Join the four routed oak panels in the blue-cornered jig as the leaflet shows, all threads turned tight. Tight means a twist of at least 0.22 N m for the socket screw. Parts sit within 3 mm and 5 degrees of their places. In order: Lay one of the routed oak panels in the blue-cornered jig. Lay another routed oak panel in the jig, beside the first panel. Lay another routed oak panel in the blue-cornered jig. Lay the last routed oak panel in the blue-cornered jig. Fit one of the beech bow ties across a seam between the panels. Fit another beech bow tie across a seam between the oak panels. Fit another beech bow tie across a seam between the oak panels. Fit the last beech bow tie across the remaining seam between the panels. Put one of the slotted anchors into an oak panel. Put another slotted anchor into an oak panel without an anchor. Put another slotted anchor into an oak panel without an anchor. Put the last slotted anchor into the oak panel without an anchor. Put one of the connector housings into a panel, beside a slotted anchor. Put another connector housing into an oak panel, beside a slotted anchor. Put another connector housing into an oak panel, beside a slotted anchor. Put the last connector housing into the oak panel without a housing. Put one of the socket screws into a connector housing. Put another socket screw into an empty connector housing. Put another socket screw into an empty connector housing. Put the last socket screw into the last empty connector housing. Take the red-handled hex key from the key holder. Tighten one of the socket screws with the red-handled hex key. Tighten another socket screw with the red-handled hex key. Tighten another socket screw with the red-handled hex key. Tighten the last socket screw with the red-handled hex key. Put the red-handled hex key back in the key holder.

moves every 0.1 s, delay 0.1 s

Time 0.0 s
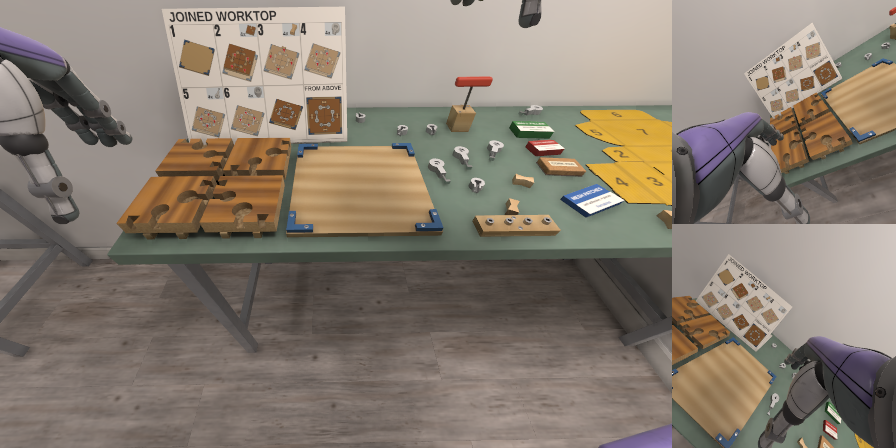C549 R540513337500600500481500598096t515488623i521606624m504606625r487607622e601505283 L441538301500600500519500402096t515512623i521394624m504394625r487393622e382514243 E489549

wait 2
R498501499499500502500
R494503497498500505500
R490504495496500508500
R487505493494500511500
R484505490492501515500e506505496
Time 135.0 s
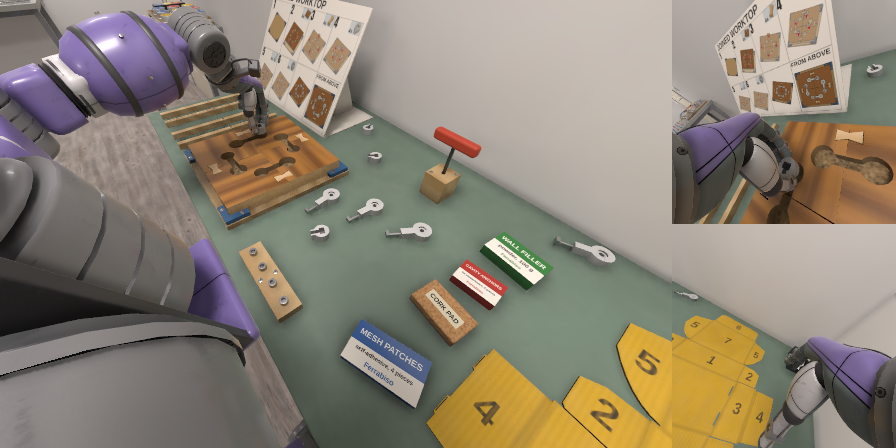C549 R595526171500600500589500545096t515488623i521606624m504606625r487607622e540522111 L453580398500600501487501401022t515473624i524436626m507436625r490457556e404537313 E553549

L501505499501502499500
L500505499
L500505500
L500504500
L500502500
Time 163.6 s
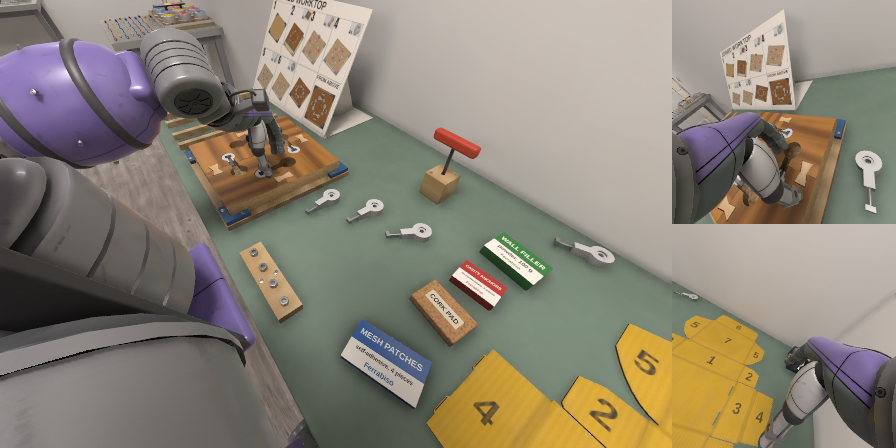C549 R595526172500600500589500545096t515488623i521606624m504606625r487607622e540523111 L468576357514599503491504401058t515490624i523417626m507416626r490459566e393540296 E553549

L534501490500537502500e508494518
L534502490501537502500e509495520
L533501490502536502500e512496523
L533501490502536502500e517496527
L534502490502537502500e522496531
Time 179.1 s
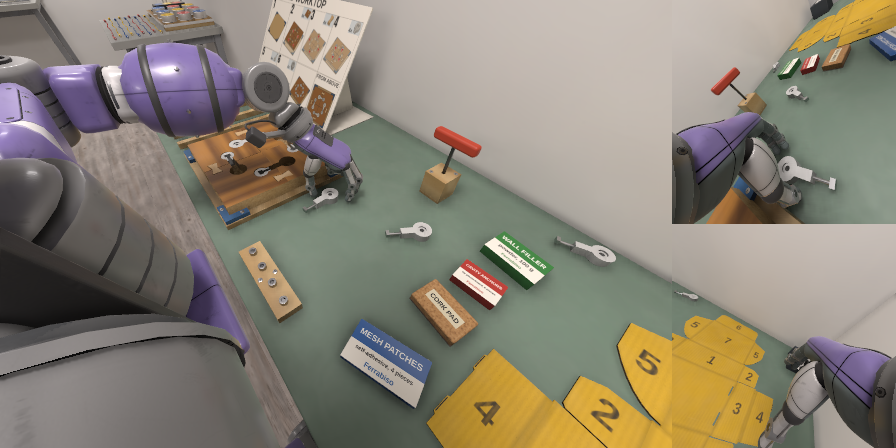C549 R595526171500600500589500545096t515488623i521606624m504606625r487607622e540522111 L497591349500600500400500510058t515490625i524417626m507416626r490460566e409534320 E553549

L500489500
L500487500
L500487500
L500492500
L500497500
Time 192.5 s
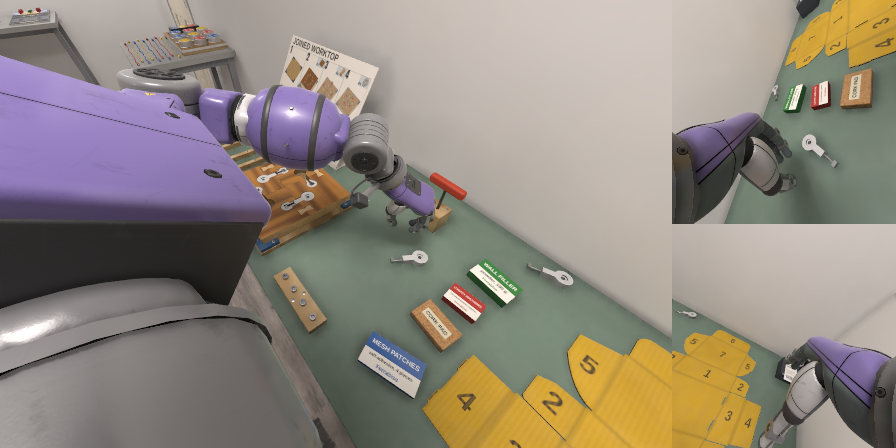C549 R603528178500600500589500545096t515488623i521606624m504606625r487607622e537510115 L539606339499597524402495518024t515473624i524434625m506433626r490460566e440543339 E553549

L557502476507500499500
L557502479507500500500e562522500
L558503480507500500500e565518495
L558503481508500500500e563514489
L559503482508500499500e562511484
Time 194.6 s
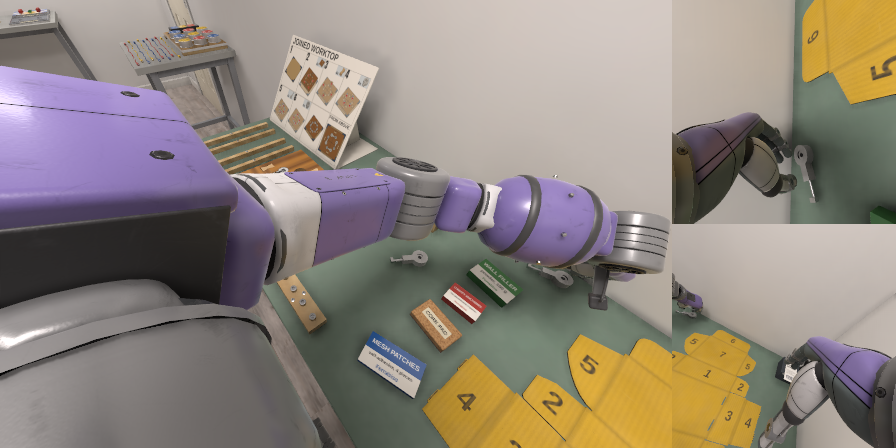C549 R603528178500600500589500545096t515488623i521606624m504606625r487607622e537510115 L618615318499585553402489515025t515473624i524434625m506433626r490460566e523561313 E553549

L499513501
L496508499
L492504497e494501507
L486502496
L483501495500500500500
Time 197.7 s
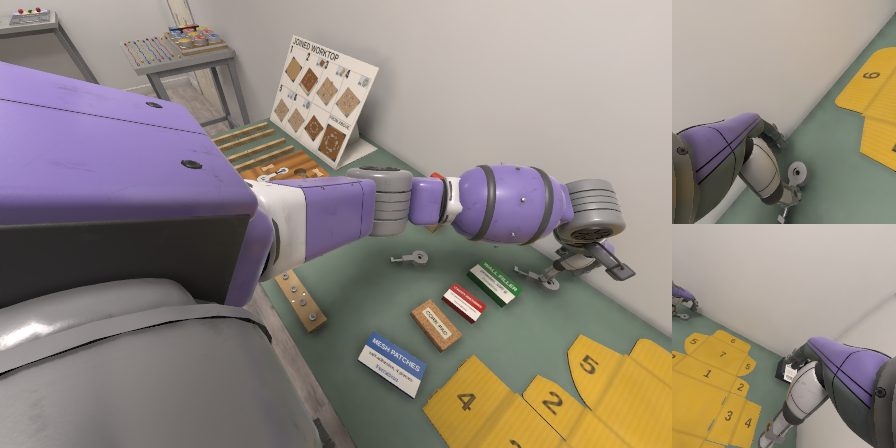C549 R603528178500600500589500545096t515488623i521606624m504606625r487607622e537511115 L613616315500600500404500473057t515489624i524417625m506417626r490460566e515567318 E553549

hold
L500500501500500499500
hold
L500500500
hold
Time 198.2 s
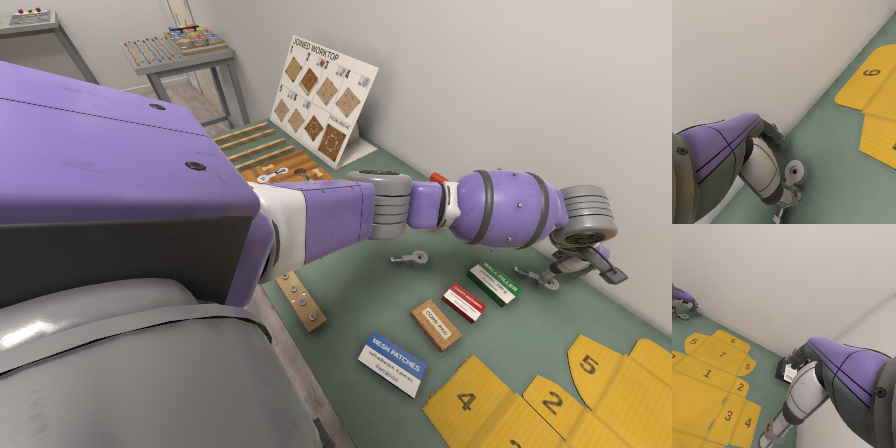C549 R603528178500600500589500545096t515488623i521606624m504606625r487607622e537511115 L613617315501600500404501473057t515489624i524417625m506417626r490460566e515568317 E553549

hold
hold
L500506500t500493500i500505500m500505500
L500512499500501501500
L500515499i500505500m500506500
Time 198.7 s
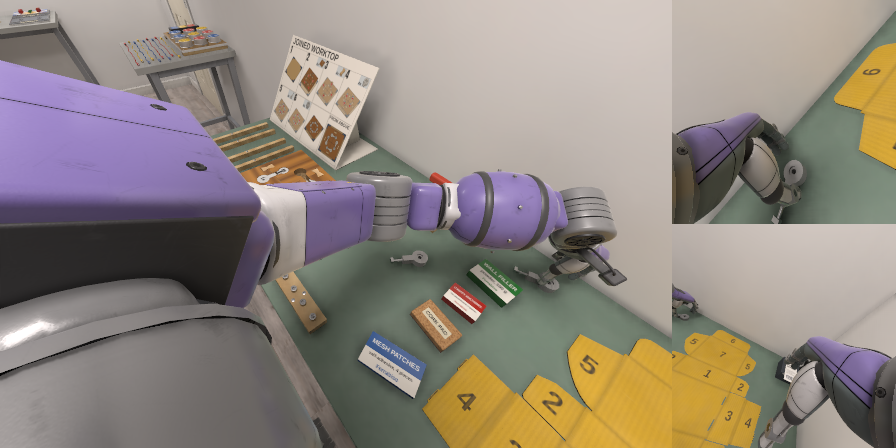C549 R603528178500600500589500545096t515488623i521606624m504606625r487607622e537511115 L613618315501600500404501473055t515488624i524418625m506418626r490460566e515568317 E553549

L500513500500500500500t500496500i500505500m500506500
L500508500t500497500i500505500m500506500
Lt500497500i500505500m500506500
Lt500497500i500505500m500506500
Lt500496500i500505500m500506500
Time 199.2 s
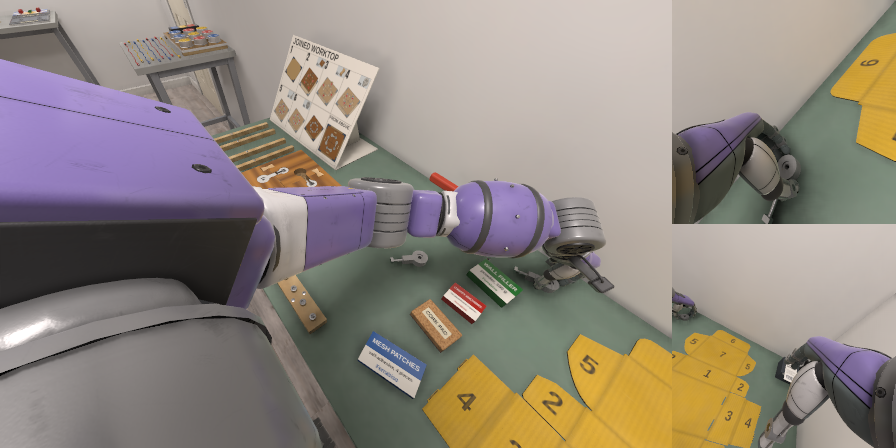C549 R603528178500600500589500545096t515488623i521606624m504606625r487607622e537511115 L613623314500600500404500474037t515480624i524427625m506429626r490460566e515570315 E553549

Lt500496500i500505500m500506500
Lt500496500i500505500m500506499
Lt500501500i500505500m500501499
Li500505500
Lt500495499i500501499m500503499
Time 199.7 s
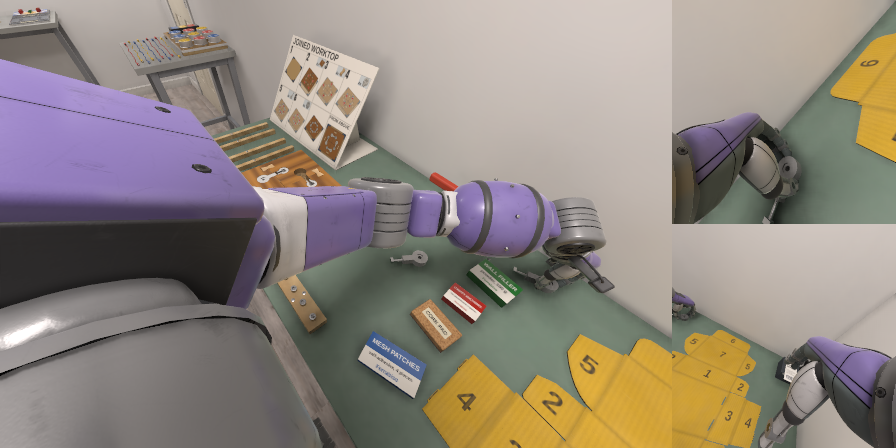C549 R603528178500600500589500545096t515488623i521606624m504606625r487607622e537511115 L613623314500600500404500474031t515480625i524434626m506433626r490460566e515570315 E553549

Lt501488498i500501499m500506499r500500498
Lt501490498m500504499r500500497
Lt501491498i499503499m500505498
L500499500t500491498r500500497
L500492500i499504499m499506498r500500497
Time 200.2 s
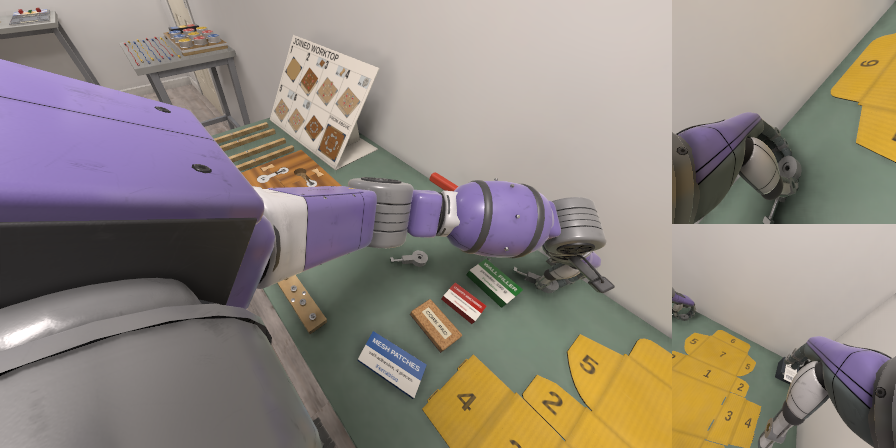C549 R603528178500600500589500545096t515488623i521606624m504606625r487607622e537511115 L613623314500600500404500474029t516478624i524433625m507434625r490460563e515570315 E553549

L500483500
L495471500t500490498r500500497
L487465501500501500500m500506498
L468472504500502500500t500489498r500499497
L450485505500503500500t500488498i500505499m500507498e455501531
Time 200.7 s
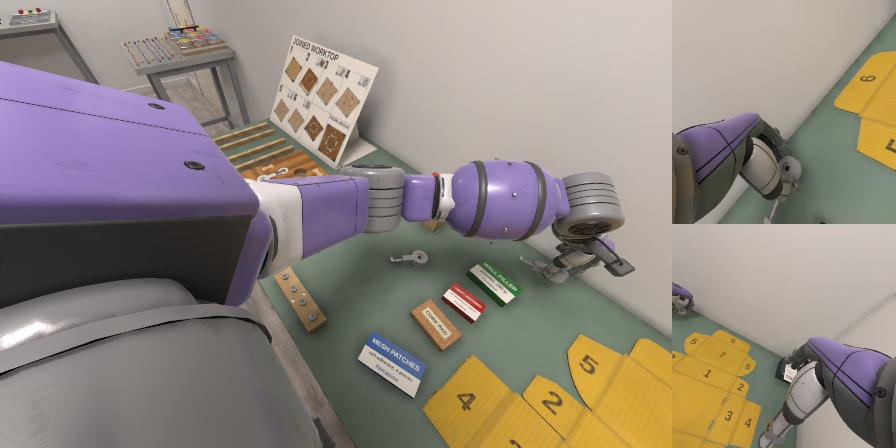C549 R603528178500600500589500545096t515488623i521606624m504606625r487607622e537511115 L609610315501600500403501475029t515478624i523434625m506434625r490460559e512567319 E553549

L439495506500504501500r500499498
L435498507499504501500r500499499
L436500508499504501500r500499499
L436500509500504501500
L436500511500505501500
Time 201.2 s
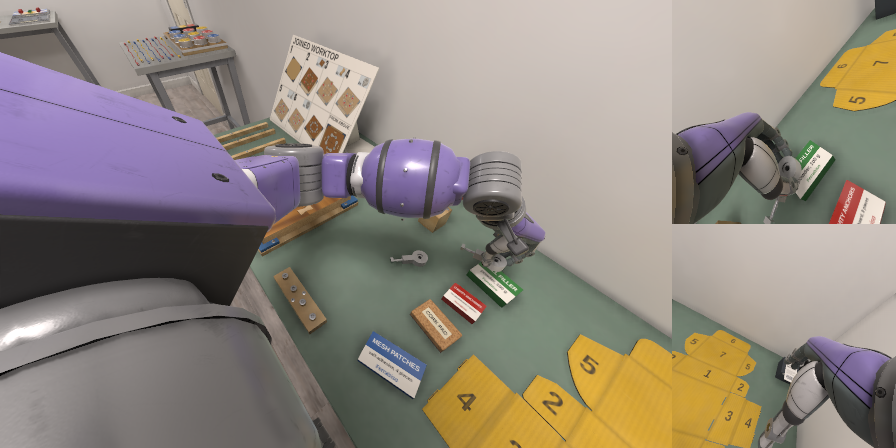C549 R603528178500600500589500545096t515488623i521606624m504606625r487607622e537510115 L576607319501600501402501481029t515477624i524434625m506434626r490458556e483568334 E553549

L436500513499505501500
L435500515499504501500e432470507
L438500517499504501500e435462502
L437500519500504501500
L437499520500504500500
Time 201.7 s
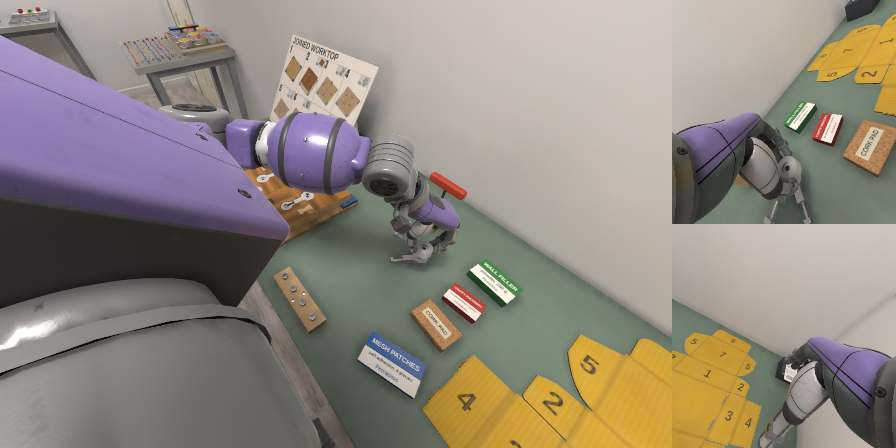C549 R603528177500600500589500545096t515488623i521606624m504606625r487607622e537510115 L542607327500600501401500489029t515477624i524434625m506434626r490458556e448555339 E553549

L439500521499504500500
L438500523499505501500
L440500523500505501500
L440499525500504501500i499504499m500508497r500499499
L442498527500503501500e477469476
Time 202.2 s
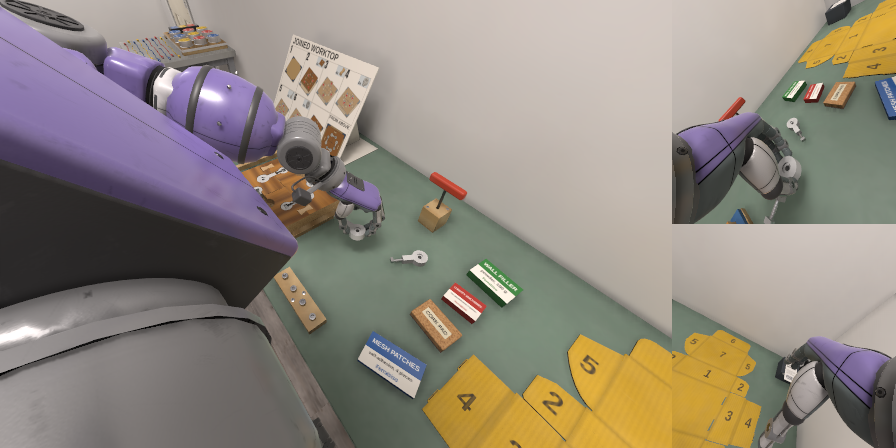C549 R603528177500600500589500545096t515488623i521606624m504606625r487607622e537510115 L509607339500600501400500497029t515477624i524434625m506434626r490458556e422526330 E553549

L444498529500504500500e475486475
L445499529500505500500e477498477
L444499530500505500500
L446500531500504500500
L447500533500504500500
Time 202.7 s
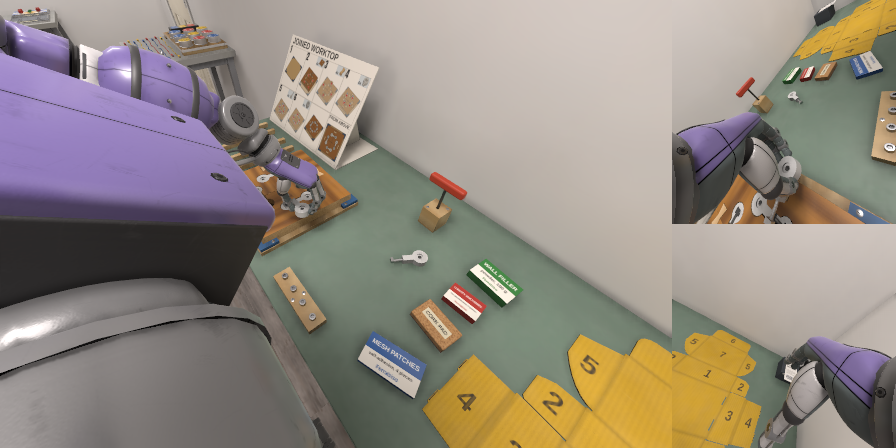C549 R603528177500600500589500545096t515488623i521606624m504606625r487607622e537510115 L478606355500600501400500504029t515478624i524434625m506434626r490457555e409518317 E553549

L452501531500504501500
L458504526500504501500
L473510517
L488514508
L497510502
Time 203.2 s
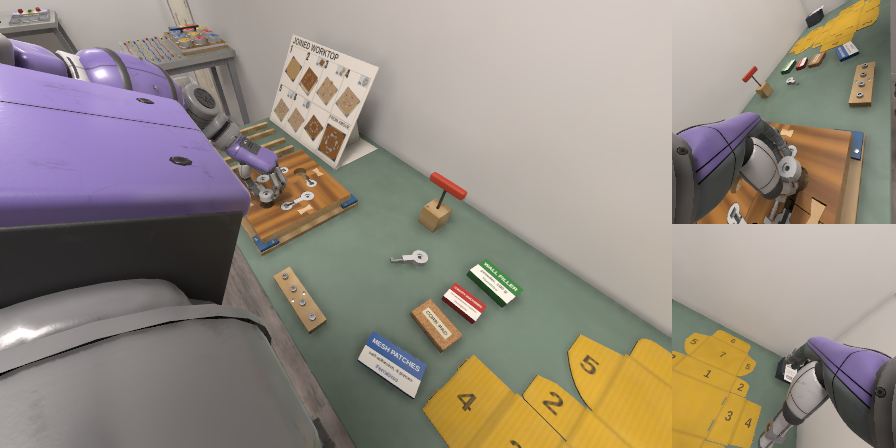C549 R603528177500600500589500545096t515488623i521606624m504606625r487607622e537510114 L457609368500600501400500510029t515478624i524434625m506434626r490457555e407522316 E553549

hold
hold
hold
hold
L500502500502501500500
L499504499504502500500
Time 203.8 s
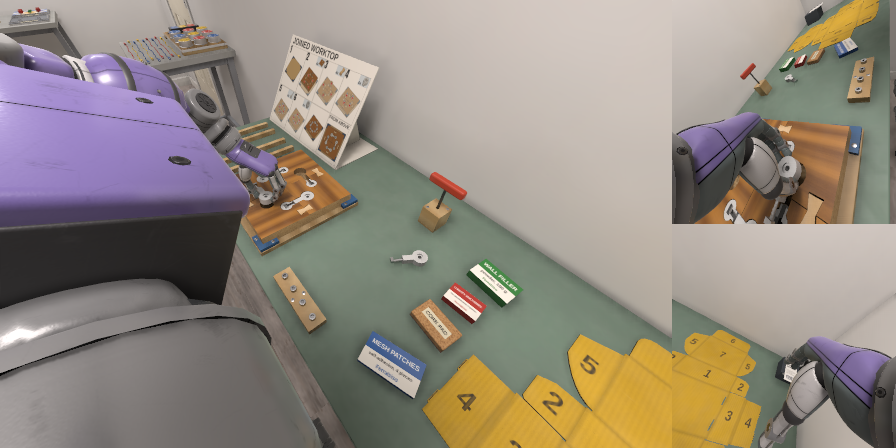C549 R603528177500600500589500545096t515488623i521606624m504606625r487607622e537510115 L456610369500600501400500510029t515478624i524434625m506434626r490457555e408523317 E553549

L499506499504501500500
L500506499
L500506499501500500500
L500505500
L500503500
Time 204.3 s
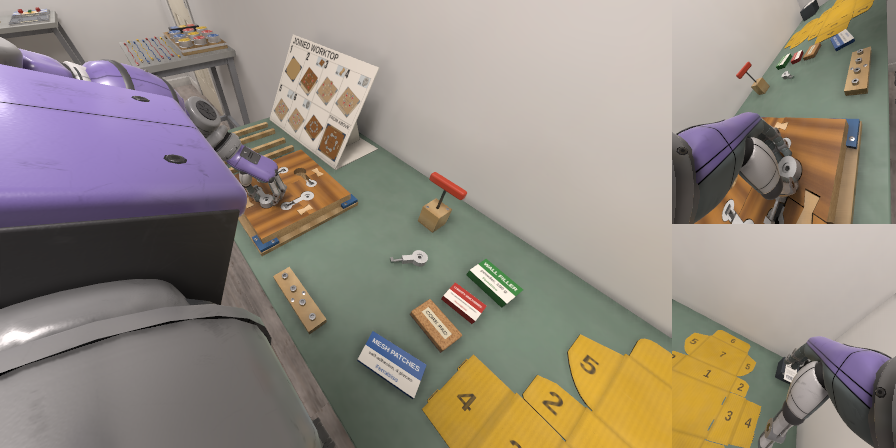C549 R603528177500600500589500545096t515488623i521606624m504606625r487607622e537510115 L456613368500600506401499511029t515478624i524434625m506434626r490457555e407524317 E553549

hold
hold
L500500500
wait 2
Lt500494499i499502499m500504498
L500499500t500501500i500501500m500501500
Li500499500m500499500
Lt500501500i500498500m500498500
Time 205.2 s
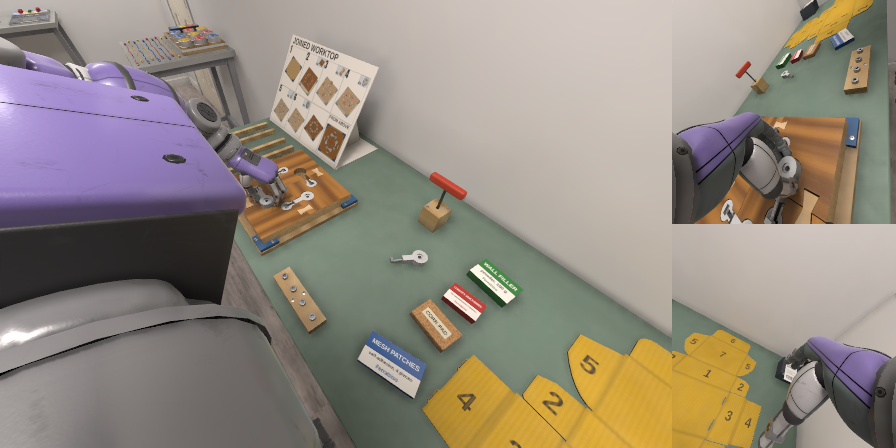C549 R603528177500600500589500545096t515488623i521606624m504606625r487607622e537510115 L456614368500600506401499511030t515479624i523434625m506434625r490457555e408524317 E553549

Lt500501500i500497500m500497500
Lt500502500i500497500m500497500
L500499500t500508500i500491500m500489500r500502504
L500497500t500511500i500486501m500486500r500503506
L500491500t500508500r500502508
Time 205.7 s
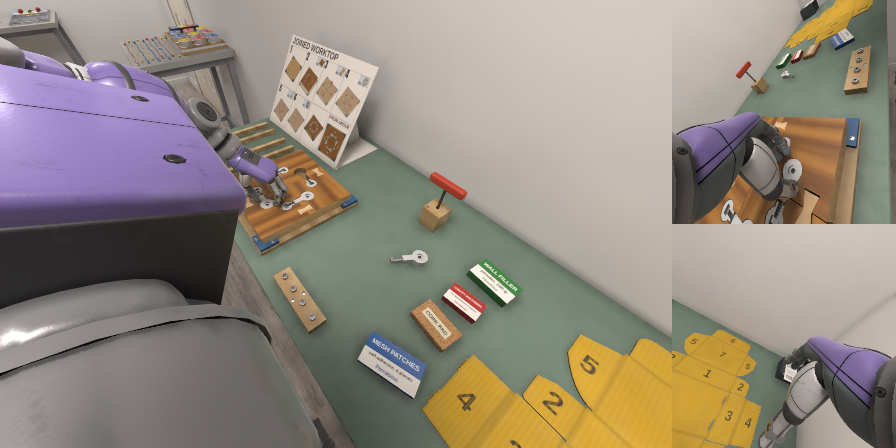C549 R603528177500600500589500545096t515488623i521606624m504606625r487607622e537510115 L456614368500600506401499511039t515482624i524429625m506428626r490457556e408524317 E553549

L503486498500501500500t500503500i500494500
L516486493500505500500r500500504
L530489488499508500500
L545495482499512500500i500499500r500500502
L554500478499514500500
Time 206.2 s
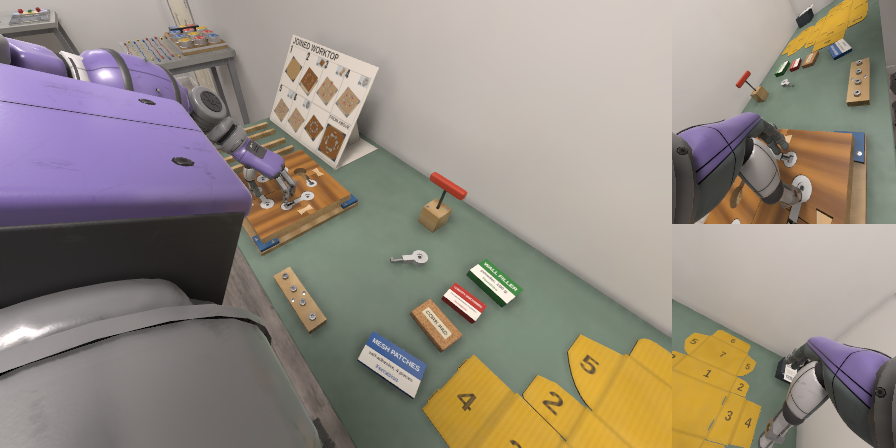C549 R603528177500600500589500545096t515488623i521606624m504606625r487607622e537510115 L463608366500600506402499517058t515490624i524417625m506417626r490459565e408522317 E553549

L559502477499516500500
L558502477499516500500
L557501477499515500500
L558501476499515500500
L559502476499516500500
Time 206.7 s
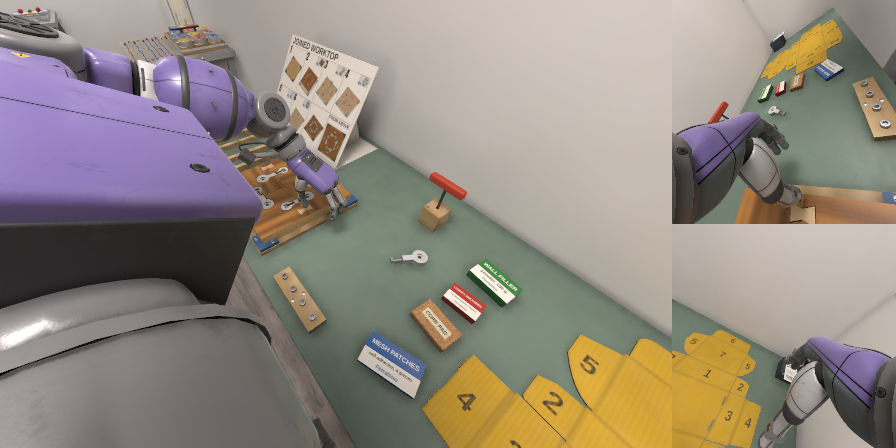C549 R603528177500600500589500545096t515488623i521606624m504606625r487607622e537510115 L493608353501600504410499544058t515490624i524417626m506417626r490459566e418528327 E553549

L558502477499515500500
L559501477499515500500
L557501477499515500500
L557501476499515501500e555519516
L557502477499515501500
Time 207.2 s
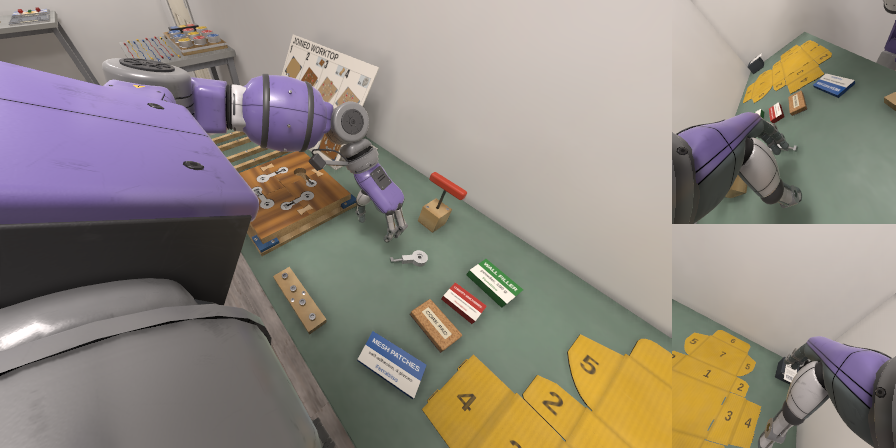C549 R603528177500600500589500545096t515488623i521606624m504606625r487607622e537510115 L525609340501600501427500568058t515490624i524417626m506417626r490459566e441542339 E553549

L547508481500512500500
L536516484500510500500
L520518491500506500500
L507516497
L501510500
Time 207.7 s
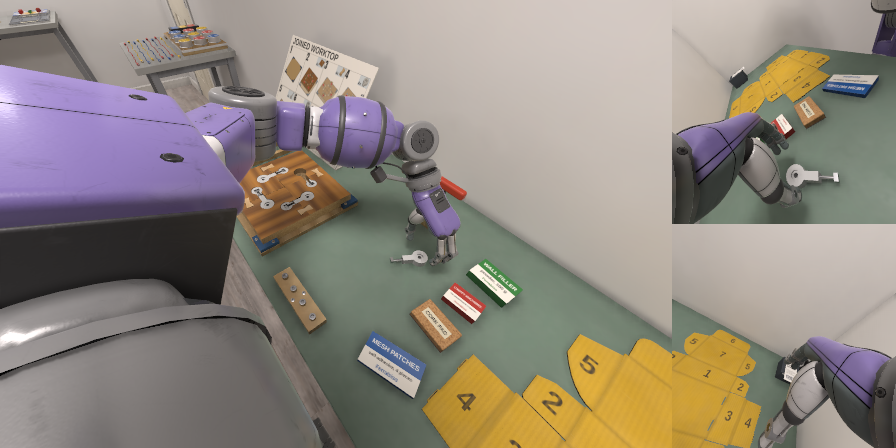C549 R603528178500600500589500545096t515488623i521606624m504606625r487607622e537510115 L547615330499600500443499582058t515490624i524417626m506417626r490459566e466551342 E553549

hold
L500500500
hold
hold
hold
L500506502t500495500i500505500m500505500
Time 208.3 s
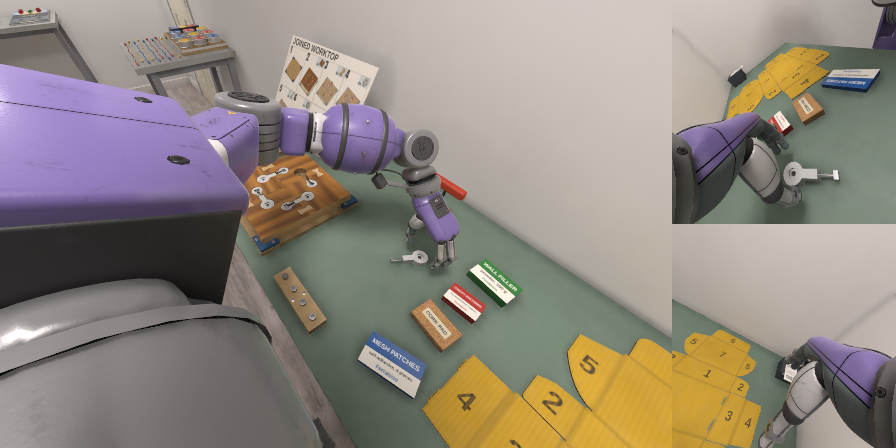C549 R603528178500600500589500545096t515488623i521606624m504606625r487607622e537511115 L548617330500600501443499582058t515490624i524417626m506417626r490459566e466552342 E553549

L501511502499501500500
L501514501i500505500m500506500
L500513501t500496500i500505500m500506500
Lt500496500i500505500m500506500
L500502500t500496500i500505500m500506500
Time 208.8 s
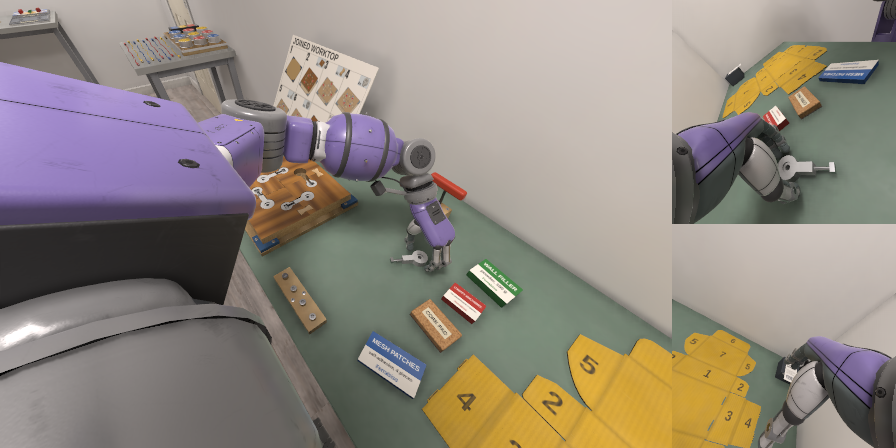C549 R603528178500600500589500545096t515488623i521606624m504606625r487607622e537510115 L548623331500600499443500583044t515484625i524424626m506425626r490459566e468555341 E553549

Lt500496500i500506500m500506500
Lt500496500i500506500m500506500
Lt500496500i500506500m500506500
Lt500495500i500506500m500506500
Lt500500499i500506500m500501500
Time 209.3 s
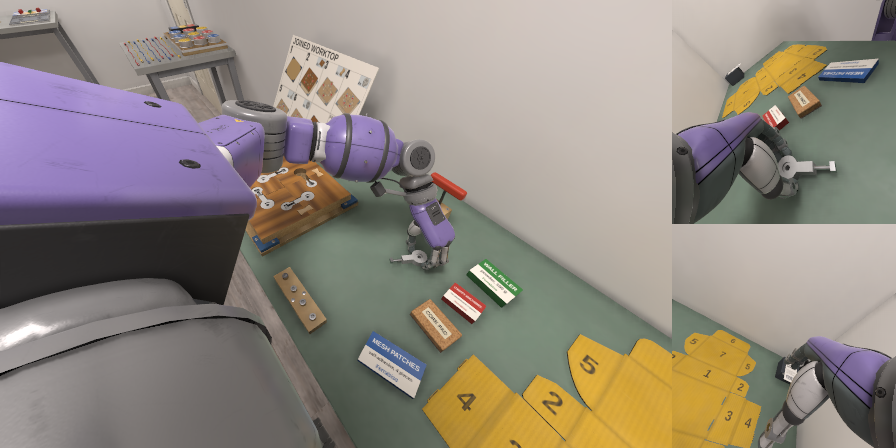C549 R603528178500600500589500545096t515488623i521606624m504606625r487607622e537511115 L548623331500600500443500583031t515479625i524432626m506433626r490459566e468555341 E553549

Lt500497500i500502500m500502499
Lt500492499i499502499m500504498r500500499
Lt501486498i499503499m500506498r500500497
Lt501489498m500505498
Li500504499r500500497
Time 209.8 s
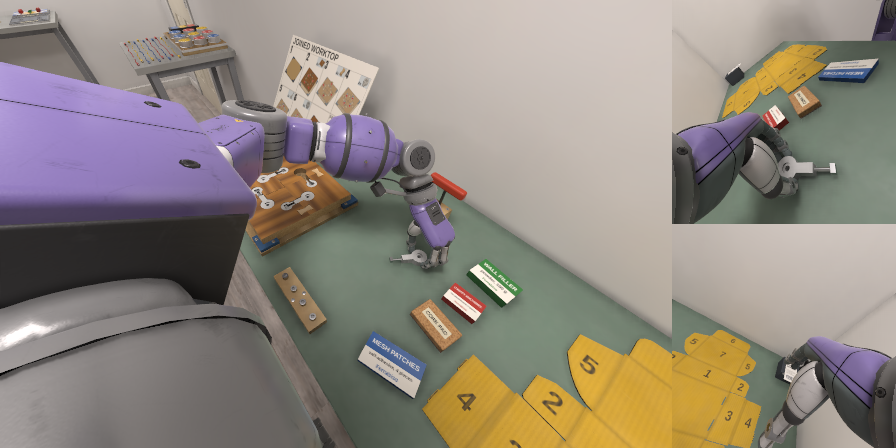C549 R603528178500600500589500545096t515488623i521606624m504606625r487607622e537511115 L548623331500600500443500583029t515478625i524434626m506434626r490459564e468555341 E553549

L500499500r500500497
L500493500
L500484500r500500497e497490503
L499473502500499500500e493486504
L496467504500496500500m500506498r500499497e488484504
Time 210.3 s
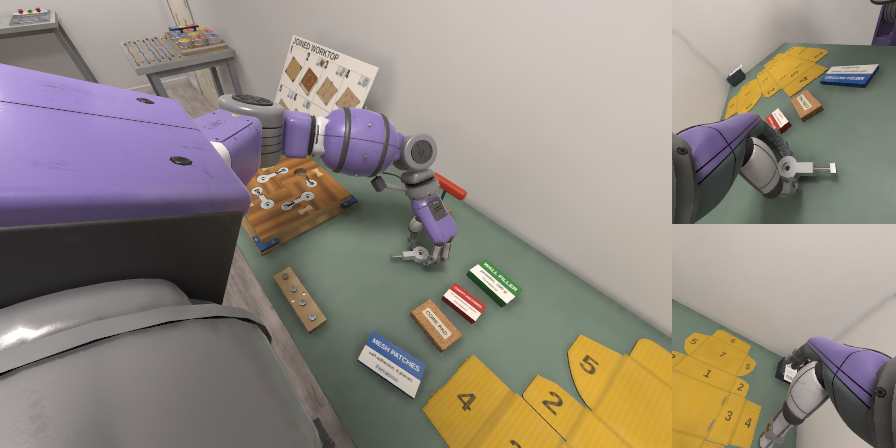C549 R603528178500600500589500545096t515488623i521606624m504606625r487607622e537510115 L548619331500600500443500582029t515478625i524434626m506434626r490459560e467553342 E553549

L486472514500488500500t500490498r500499497e474484502
L474482525500479500500t500489498i499505499e460485499
L465492532499473500500r500499498e454484496
L461497537499469500500t501488498
L459499540500467500500t501487497i499505498r500499499
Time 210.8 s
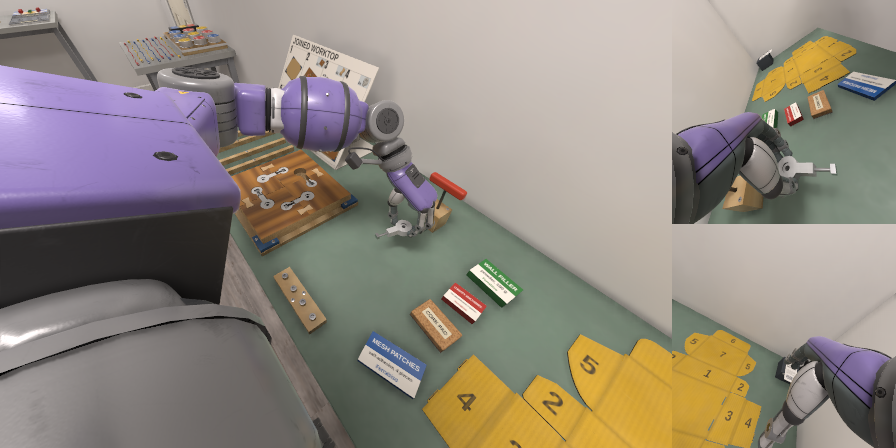C549 R603528177500600500589500545096t515488623i521606624m504606625r487607622e537510115 L536608343500600499419500558029t515478625i524434626m507434626r490458556e451544342 E553549

L458499540500466500500m499507498
L459499539500466500500
L459499540500466500500
L459499539500467500500
L458499540500466500500
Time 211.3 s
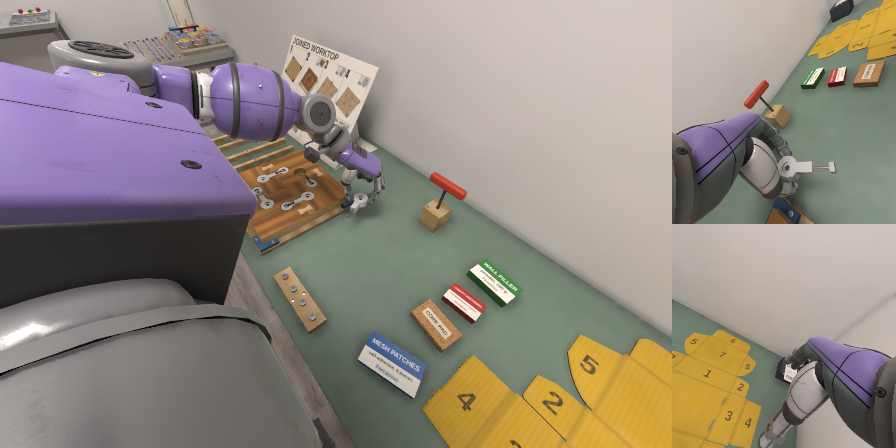C549 R603528177500600500589500545096t515488623i521606624m504606625r487607622e537510115 L513607365501600499400501498028t515477624i524434625m506434626r490457555e429535335 E553549

L458499540500466500500
L458499540500466500500
L458498541500465500500
L459499539500466500500
L462499536500469500500
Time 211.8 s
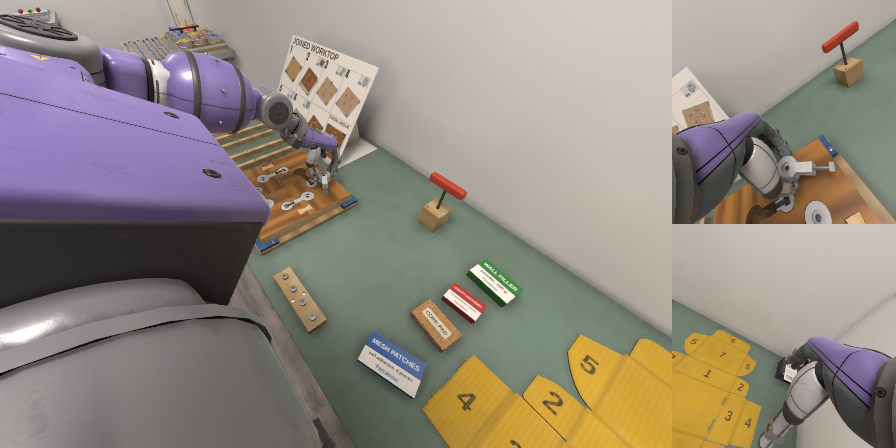C549 R603528177500600500589500545096t515488623i521606624m504606625r487607622e537510115 L490606387501600499422501438028t515477624i524434625m506434626r490457555e420528329 E553549

L466499533500472500500
L472502527501477501500
L479505521501482501500
L488510512500490500500
L496513505500496500500
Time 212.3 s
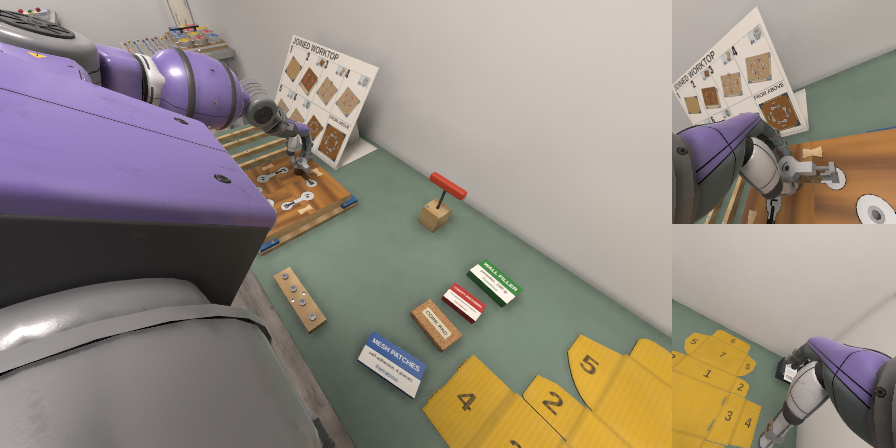C549 R603528177500600500589500545096t515488623i521606624m504606625r487607622e537510115 L475608402501600500455501411028t515477624i524434625m506434626r490457555e419528328 E553549

L500510501
L500504500
hold
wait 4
L499502499
L499504498500500501500
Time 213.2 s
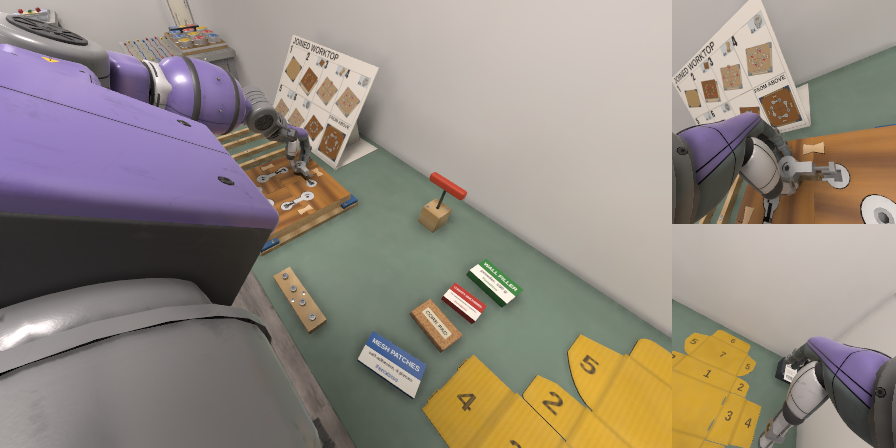C549 R603528177500600500589500545096t515488623i521606624m504606625r487607622e537510115 L474611402501600500457501410028t515477624i524434625m506434626r490457555e420529329 E553549

L499505498
L500505499
L500505500
L500504500
hold
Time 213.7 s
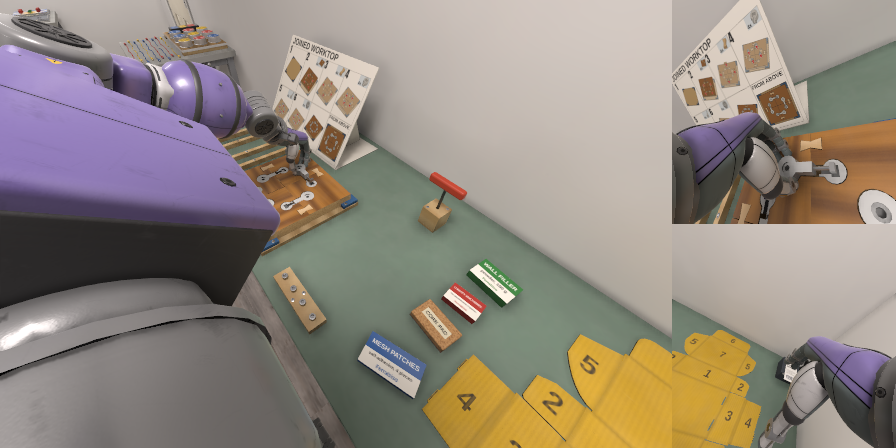C549 R603528177500600500589500545096t515488623i521606624m504606625r487607622e537510115 L474613402500600500457500410028t515477624i524434625m506434626r490457555e421530330 E553549

L500501500
hold
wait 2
L500499500t500494499i500503500m500504499
Lt500501500i500501500m500501500
L500499500i500499500m500499500
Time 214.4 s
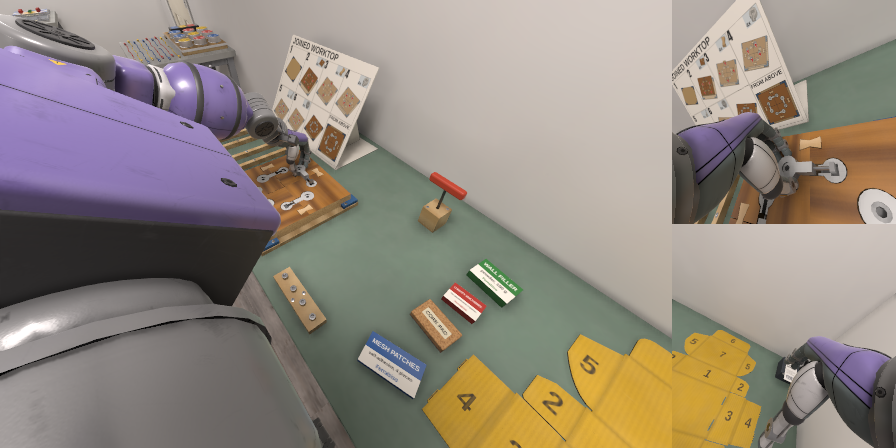C549 R603528177500600500589500545096t515488623i521606624m504606625r487607622e537510115 L474614402500600500457500410029t515478624i524434625m506434626r490457555e421530330 E553549

Lt500501500i500498500m500498500
Lt500501500i500497500m500497500
Lt500502500i500497500m500497500
L500499500t500504500i500494500m500493500r500501504
L500498500t500502500m500494499r500501505
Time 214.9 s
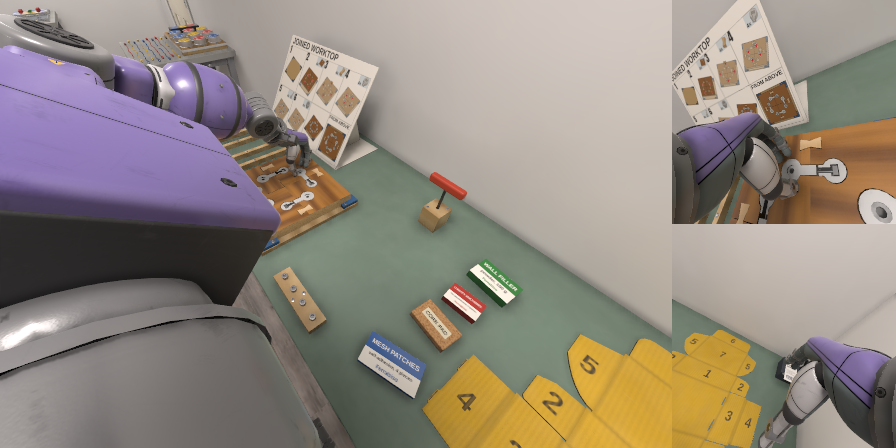C549 R603528177500600500589500545096t515488623i521606624m504606625r487607622e537510115 L474614402500600500457500410035t515480625i524431626m506431626r490457555e421530330 E553549

L500494500t500500499r500501505
L500491500t500499500r500501506
L500490500t500499500r500501505
L500491500r500501504e496501498
L500495500m500501500
